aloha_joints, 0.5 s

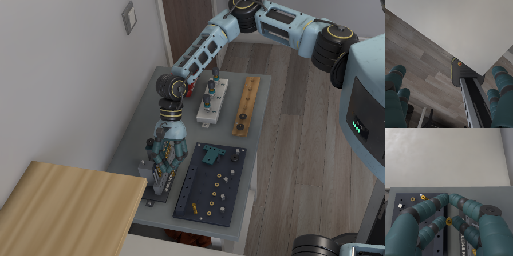R joints 100 71 -114 99 -67 45 -129, 533 -271 154, 33 47 -82, 82 -57 0, 0, tips 19 -6 131, 19 7 131, -19 11 132, -19 -11 132. L joints 150 46 -147 109 -56 75 -52, 442 260 285, 0 0 -100, 0 -100 0, 112, tips 19 66 131, 19 -66 131, -19 -66 131, -19 66 131. Torso joints 779. Base. Camera 628 460 1072, -16 -66 -73, -93 35 -11
[2.626, 0.809, -2.564, 1.896, -0.969, 1.309, -0.915, 1.00, 0.019, 0.066, 0.131, 0.019, -0.066, 0.131, -0.019, -0.066, 0.131, -0.019, 0.066, 0.131, 1.743, 1.231, -1.993, 1.728, -1.173, 0.787, -2.247, 0.00, 0.019, -0.006, 0.131, 0.019, 0.007, 0.131, -0.019, 0.011, 0.132, -0.019, -0.011, 0.132, 0.779, 0.000, 0.000, 0.000]

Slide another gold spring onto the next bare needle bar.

[2.629, 0.810, -2.564, 1.900, -0.969, 1.309, -0.913, 1.00, 0.019, 0.066, 0.131, 0.019, -0.066, 0.131, -0.019, -0.066, 0.131, -0.019, 0.066, 0.131, 1.705, 1.158, -1.916, 1.458, -1.022, 0.912, -2.454, 0.00, 0.019, -0.004, 0.130, 0.019, 0.004, 0.130, -0.019, 0.005, 0.129, -0.019, -0.004, 0.129, 0.779, 0.000, 0.000, 0.000]
